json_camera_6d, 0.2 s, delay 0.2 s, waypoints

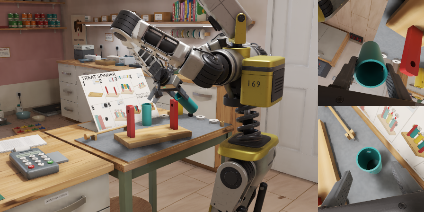R -34 -33 1816, -53 85 0, -34 -21 92, 70. L 95 -38 1539, 60 57 57, -69 1 72, 49. Base. Camera 1390, -1 -97 -23
{"right": {"position": [-0.034, -0.033, 1.816], "rotation": [-0.777, -0.487, -0.398, -0.338, -0.210, 0.918], "gripper": 0.070}, "left": {"position": [0.095, -0.038, 1.539], "rotation": [-0.402, 0.825, -0.398, -0.694, 0.010, 0.720], "gripper": 0.049}, "base": [0.000, 0.000, 0.000]}

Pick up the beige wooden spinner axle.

{"right": {"position": [-0.033, -0.033, 1.816], "rotation": [-0.778, -0.487, -0.397, -0.338, -0.209, 0.918], "gripper": 0.070}, "left": {"position": [0.095, -0.013, 1.526], "rotation": [-0.657, 0.716, -0.236, -0.505, -0.185, 0.843], "gripper": 0.044}, "base": [0.000, 0.000, 0.001]}
